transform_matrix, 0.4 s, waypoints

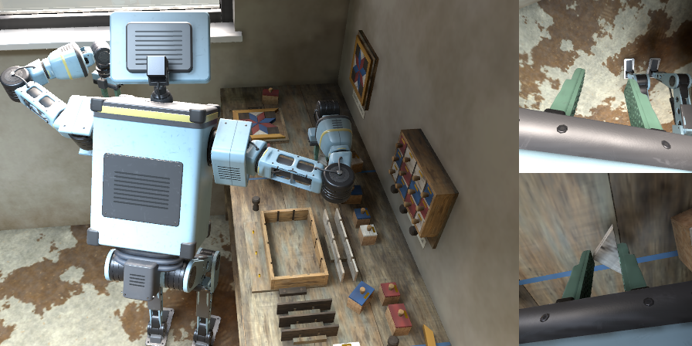R 295 -526 50, 0 0 -100, 28 -96 0, 30. L 416 318 114, -1 0 -100, -25 -97 1, 49. Base. Camera -1088 -492 1211, 73 10 -68, 16 -99 2
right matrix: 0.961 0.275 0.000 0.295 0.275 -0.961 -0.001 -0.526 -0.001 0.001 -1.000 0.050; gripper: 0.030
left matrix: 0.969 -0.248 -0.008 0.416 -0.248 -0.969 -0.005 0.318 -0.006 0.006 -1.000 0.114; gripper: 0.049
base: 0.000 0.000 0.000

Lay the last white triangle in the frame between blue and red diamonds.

right matrix: 0.962 0.273 -0.012 0.315 0.274 -0.961 0.036 -0.507 -0.002 -0.038 -0.999 0.127; gripper: 0.022
left matrix: 0.969 -0.248 -0.008 0.415 -0.248 -0.969 -0.005 0.318 -0.006 0.007 -1.000 0.114
